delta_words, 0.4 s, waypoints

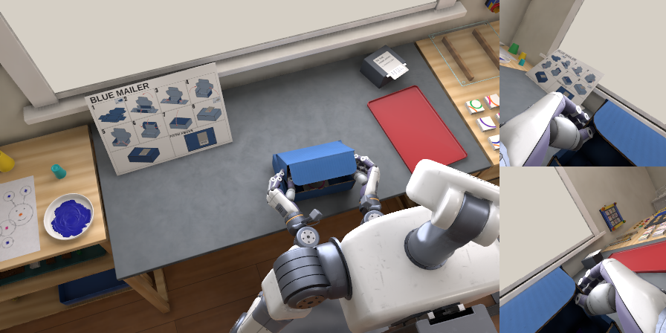R 320 1230 648, -58 24 78, 73 -27 63, 0, tips 18 42 124, 21 58 126, 4 54 124, -12 49 120, -27 52 109. L 104 1232 596, 19 24 95, 93 27 -25, 1, tips 23 -39 124, 24 -58 128, 5 -52 126, -12 -48 120, -28 -49 109. Base. Camera 1349, 0 89 46, 100 0 0

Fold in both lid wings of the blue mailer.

R left 1 down 1 cw 3t493513495i499487495m500497499r500501500l500500500 L left 2 down 2 near 1 tipnear 1 cw 1 open 38t494527499i499478497m501476500r500472501l499473500 B500500500
